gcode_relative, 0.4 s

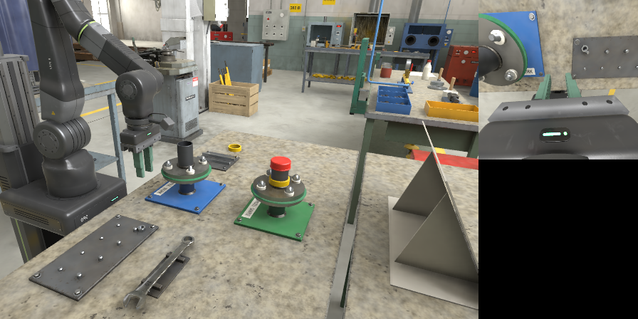R 377 -22 141, 0 1 -100, 6 -100 -1, 29. Base. Camera 910 -653 523, -35 85 -40, 92 39 3

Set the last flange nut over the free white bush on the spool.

G91 G1 X31.3 Y-67.4 Z-56.5 A0.0 B-0.3 C22.9 S28.7
